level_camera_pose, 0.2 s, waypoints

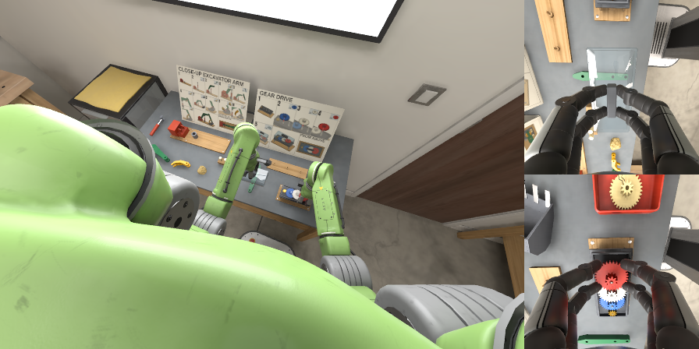R 202 799 253, 0 100 0, -33 0 -94, 25, tips 19 -21 146, 18 20 146, -18 23 146, -18 -23 146. L -51 709 341, 0 100 0, -34 0 -94, 7, tips 19 11 146, 18 -12 146, -18 -11 146, -18 12 145. Base. Camera 866, 0 91 42, 100 0 0
R550700313500600500467500406025t500500500i500500500m500500500r500500500 L487677335500600500466500406007t500500500i500500500m500500500r500500500 B500500500

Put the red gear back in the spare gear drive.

R550700313499600500467500406010t500505498i500491497m500490497r500511497 L487677335500600500466500406000t500470482i501543467m501542471r501459470
